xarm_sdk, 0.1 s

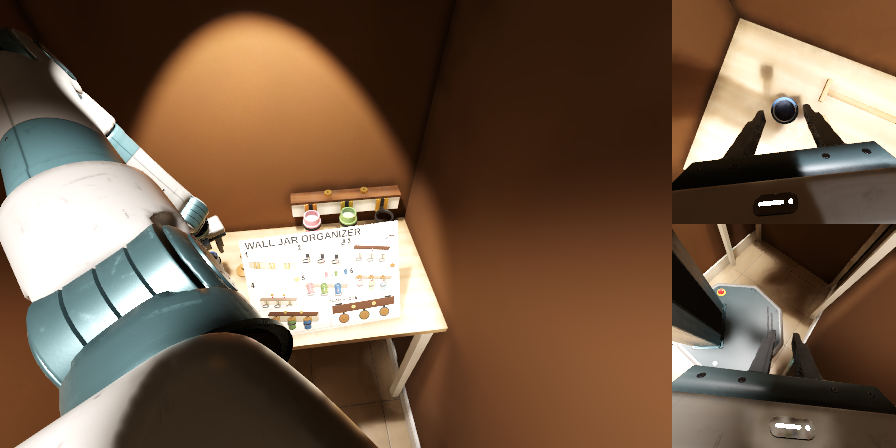R 188 -175 701, 18 56 -81, 98 -17 10, 30. L 180 743 934, 3 34 -94, 100 -8 0, 71. Base. Head 48 46. Camera 104 61 1651, 46 52 -72, 75 -66 0
right.set_servo_cartesian([187.6, -175.2, 701.4, 173.1, -35.6, 84.2])
right.set_gripper_position(200)
left.set_servo_cartesian([180.4, 742.7, 934.5, 180.0, -20.1, 85.3])
left.set_gripper_position(474)
base.move(0.0, 0.0, 0.0)
head.move(48.3, 45.9)

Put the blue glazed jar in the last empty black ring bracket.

right.set_servo_cartesian([187.7, -174.9, 701.5, 173.2, -35.6, 84.1])
left.set_servo_cartesian([181.5, 752.4, 908.8, 180.0, -20.1, 85.3])
base.move(0.0, 0.1, 0.0)
